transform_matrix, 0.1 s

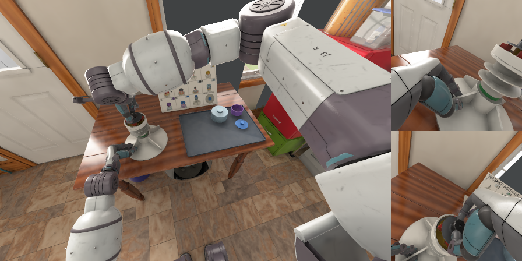R 708 126 966, -1 1 -100, 99 -16 -1, 14, tips 25 34 133, 26 81 135, 9 55 78. L 656 193 794, 54 -60 -59, -74 -67 0, 0, tips 22 -44 153, 29 -65 154, 5 -65 154. Base. Head -17 51. Camera 202 -23 1401, 60 -19 -78, -30 -95 0
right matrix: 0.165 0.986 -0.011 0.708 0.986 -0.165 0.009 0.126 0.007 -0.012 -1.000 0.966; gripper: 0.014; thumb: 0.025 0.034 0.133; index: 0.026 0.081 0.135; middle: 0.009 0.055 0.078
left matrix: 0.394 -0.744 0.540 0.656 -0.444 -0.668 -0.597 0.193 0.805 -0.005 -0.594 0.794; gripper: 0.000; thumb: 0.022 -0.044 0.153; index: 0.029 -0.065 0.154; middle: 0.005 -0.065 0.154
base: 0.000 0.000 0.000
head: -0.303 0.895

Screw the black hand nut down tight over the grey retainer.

right matrix: 0.477 0.879 -0.008 0.709 0.879 -0.477 -0.008 0.126 -0.011 -0.003 -1.000 0.966; gripper: 0.000; thumb: 0.025 0.040 0.130; index: 0.027 0.072 0.132
left matrix: 0.397 -0.743 0.539 0.656 -0.443 -0.669 -0.596 0.195 0.804 -0.002 -0.595 0.794; thumb: 0.024 -0.067 0.144; index: 0.029 -0.054 0.149; middle: 0.007 -0.054 0.148
